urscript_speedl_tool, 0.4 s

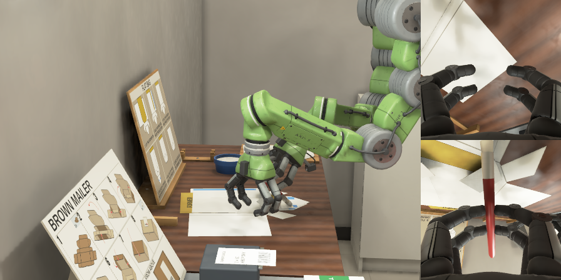R 137 545 1742, -65 71 -28, 40 0 -92, 8, tips 18 -13 130, 18 11 130, -18 11 130, -18 -12 130. L 101 566 1594, -5 100 4, 71 7 -70, 44, tips 18 30 130, 18 -30 130, -18 -30 130, -18 29 130. Base. Camera 617, 0 24 97, 100 0 0

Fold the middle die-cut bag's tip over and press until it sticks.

speedl(in_tool([0.014, 0.016, -0.013, 0.00, 0.01, 0.00]), a=5) # right
rq_move(255) # right
set_thumb([0.000, 0.000, 0.000]) # right
set_index([0.000, 0.000, 0.000]) # right
set_middle([0.000, 0.000, 0.000]) # right
set_ring([0.000, 0.000, 0.000]) # right
speedl(in_tool([0.001, 0.000, 0.000, 0.00, 0.00, 0.00]), a=5) # left
rq_move(166) # left
set_thumb([0.000, 0.000, 0.000]) # left
set_index([0.000, 0.000, 0.000]) # left
set_middle([0.000, 0.000, 0.000]) # left
set_ring([0.000, 0.000, 0.000]) # left
set_base([0.000, 0.000, 0.000])
